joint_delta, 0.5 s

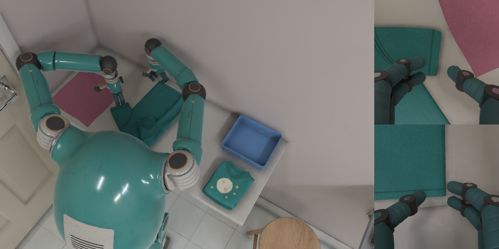R joints 109 18 -73 52 83 -87 -13, 592 51 851, 5 -1 -100, 33 94 0, 28, tips 0 -23 146, 12 22 147, -12 22 147. L joints 98 71 -74 122 90 -82 -65, 426 183 866, 0 -1 -100, 74 67 0, 28, tips 0 23 145, 12 -22 146, -12 -22 146. Torso joints 414. Base. Camera -416 -403 2280, 49 15 -86, 30 -95 1

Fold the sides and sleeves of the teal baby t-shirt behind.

R493489495484494505493500t500500500i500500500m500500500 L480495495494489517487500t500500500i500500500m500500500
